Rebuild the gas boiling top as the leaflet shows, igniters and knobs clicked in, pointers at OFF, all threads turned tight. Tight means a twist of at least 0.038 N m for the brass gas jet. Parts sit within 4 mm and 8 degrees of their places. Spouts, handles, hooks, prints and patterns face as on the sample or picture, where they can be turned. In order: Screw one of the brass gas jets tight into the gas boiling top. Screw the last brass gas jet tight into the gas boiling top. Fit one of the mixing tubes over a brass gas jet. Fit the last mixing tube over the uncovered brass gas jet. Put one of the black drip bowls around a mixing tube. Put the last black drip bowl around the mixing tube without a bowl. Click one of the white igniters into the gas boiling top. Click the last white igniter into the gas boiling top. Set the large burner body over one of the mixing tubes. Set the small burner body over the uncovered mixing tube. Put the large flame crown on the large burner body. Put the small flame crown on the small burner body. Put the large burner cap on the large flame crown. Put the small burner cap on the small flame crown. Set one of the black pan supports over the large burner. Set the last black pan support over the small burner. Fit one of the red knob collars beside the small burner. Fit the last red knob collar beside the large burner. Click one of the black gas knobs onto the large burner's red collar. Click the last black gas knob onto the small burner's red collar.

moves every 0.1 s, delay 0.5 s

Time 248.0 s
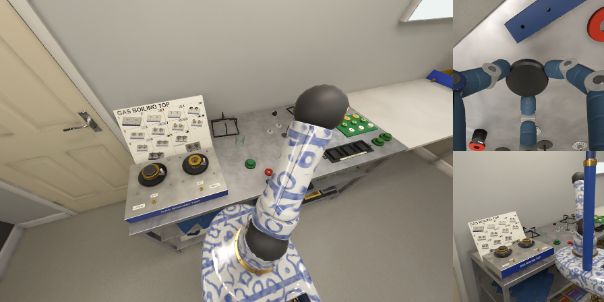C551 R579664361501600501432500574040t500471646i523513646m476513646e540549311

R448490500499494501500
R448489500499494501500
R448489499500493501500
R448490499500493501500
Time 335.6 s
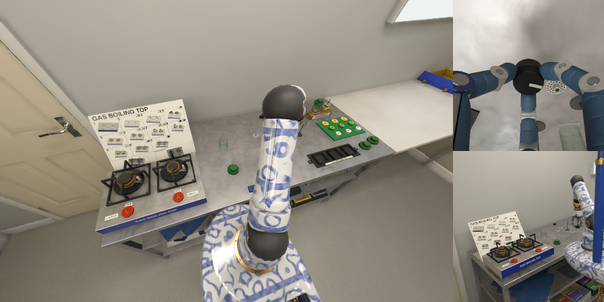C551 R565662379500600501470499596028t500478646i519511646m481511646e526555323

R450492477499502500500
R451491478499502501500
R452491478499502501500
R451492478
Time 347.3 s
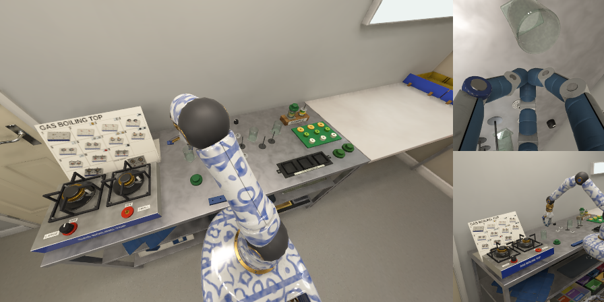C551 R448653382497595530494470595000t500491647i506503647m493503647e483551302

hold
hold
R504501506501500500500i496497497
R510502514
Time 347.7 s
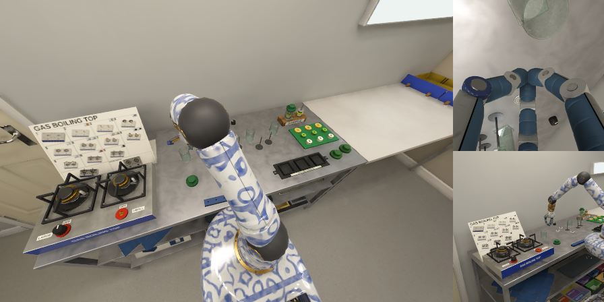C551 R448653383497595530494470595000t500491647i506503647m493503647e484551303

R517504523502500500500
R523506531504500500500
R527507536505500500500
R528507539505500501500
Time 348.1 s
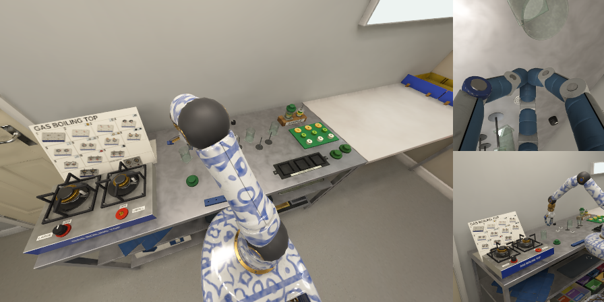C551 R448653383497595530494470595000t500491647i506503647m493503647e483551303

R528507540505500501500
R530507540505500500500
R529507539505499500500
R529507540505499500500m504497497
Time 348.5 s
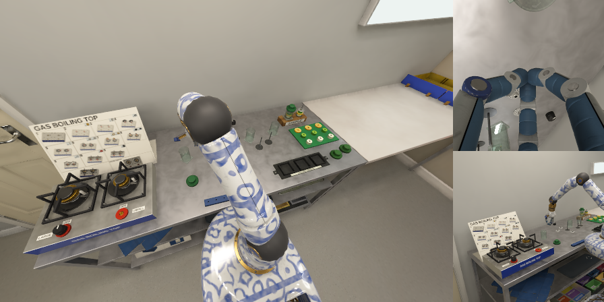C551 R455654392497594534494466594000t500492646i506503647m493503647e485553308

R529507540505500500500
R529508540505500501500t500503498
R528507539506500501500
R529507540506500500500
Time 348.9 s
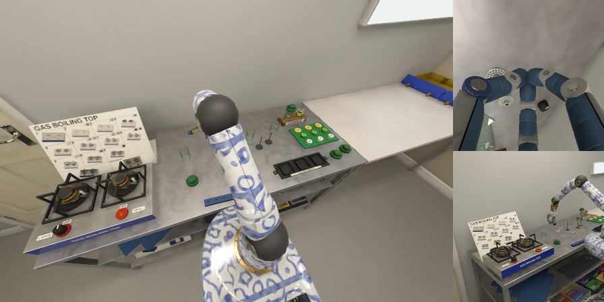C551 R466657408497592539495461592000t500492646i506503647m493503647e490558318

R528508540505500500500
R529509540505500501500
R529509539506500501500
R528509539506500500500
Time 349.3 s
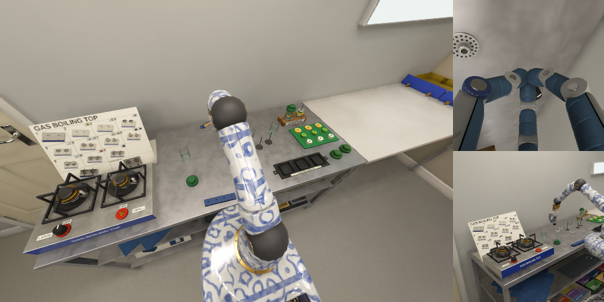C551 R480661428496589546494454589000t500492646i506503647m493503647e497566330

R525510537505500500500
R522510532504500500500
R515509522504500500500
R508508513
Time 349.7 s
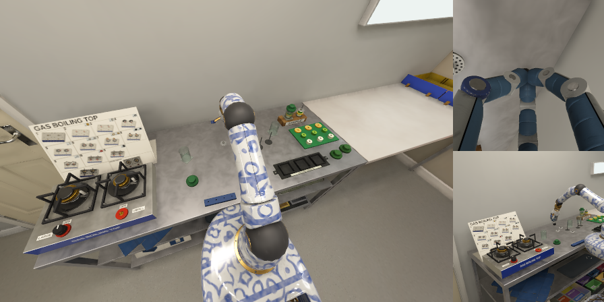C551 R493665446496585552494448585000t500491646i506503647m493503647e505578340

R503505505
hold
hold
hold
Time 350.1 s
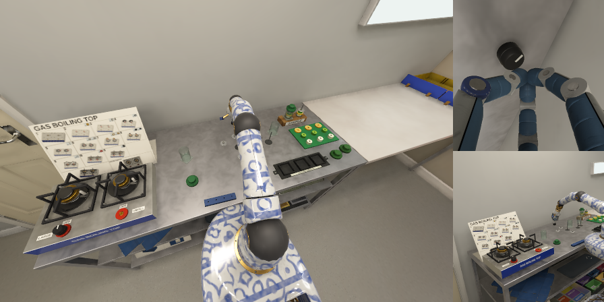C551 R505669462496582557495442582000t500491646i506503647m493503647e512595348

hold
hold
R500504500
R500508500500499501500
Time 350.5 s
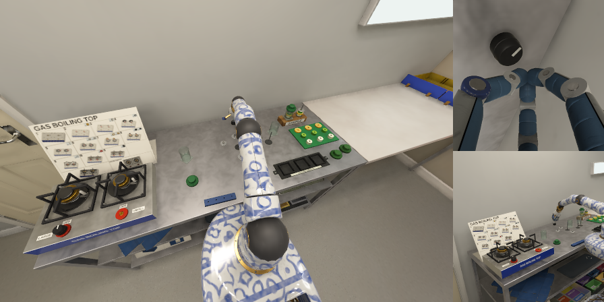C551 R507671466496580559495441580000t500491646i506503647m493503647e514600350

R501510500
R501510500
R500509500
R499507499
R498504497
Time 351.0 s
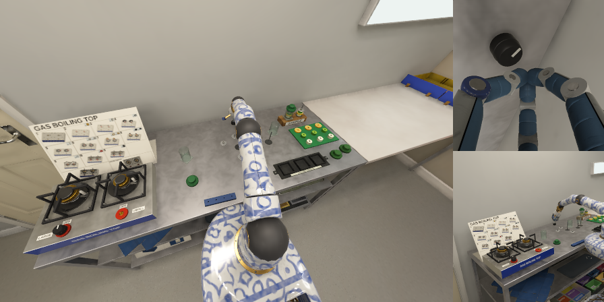C551 R507672466496580559495440580000t500491646i506503647m493503647e514600350

R496501495499500500500
R494501493498500499500t500503499
R492501490498500499500
R490500488498500500500
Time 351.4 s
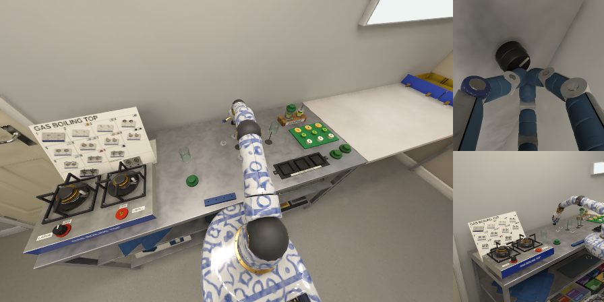C551 R507676466495580559495440580000t500491646i506503647m493503647e515603351

R489500486497500500500
R487501483496500500500
R486501481496500500500t500502499
R485500481496500500500i496497497
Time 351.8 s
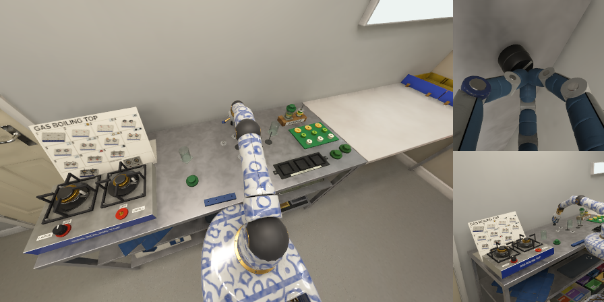C551 R506677464495581559494441581000t500492646i506503647m493503647e513601350

R484501481495500500500
R484501481495500499500
R484500480496500499500
R484500480496500500500t500501499
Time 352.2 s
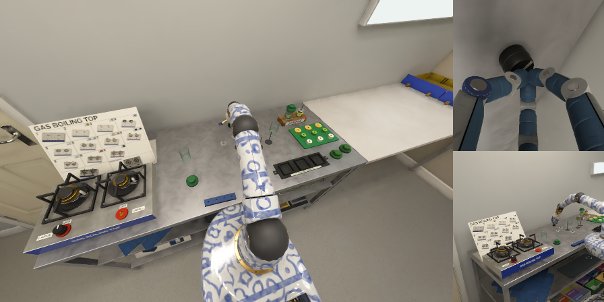C551 R501677458495583555494444583000t500493646i506503647m493503647e510594348

R485500481495500500500
R485501481495500500500
R484501481496500500500
R484501480496500500500
